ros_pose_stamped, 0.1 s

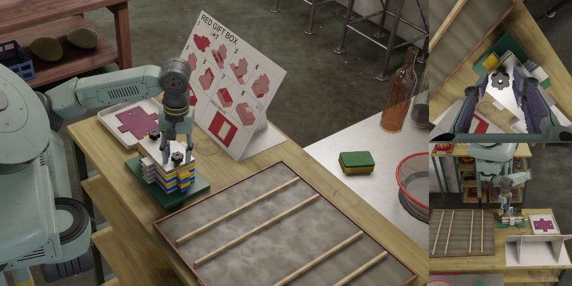R 545 234 127, 0 0 -100, -90 43 0, 44. Base. Camera 275 -860 1126, 24 72 -65, 95 -30 3
pose: {position: {x: 0.5446, y: 0.2344, z: 0.1271}, orientation: {x: 0.536, y: -0.844, z: 0.002, w: 0.001}}
gripper: {position: 0.0445}
base: {forward: 0.0000, left: 0.0000, turn_left: 0.000}

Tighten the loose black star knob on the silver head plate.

pose: {position: {x: 0.5446, y: 0.2344, z: 0.1351}, orientation: {x: 0.536, y: -0.844, z: 0.002, w: 0.001}}
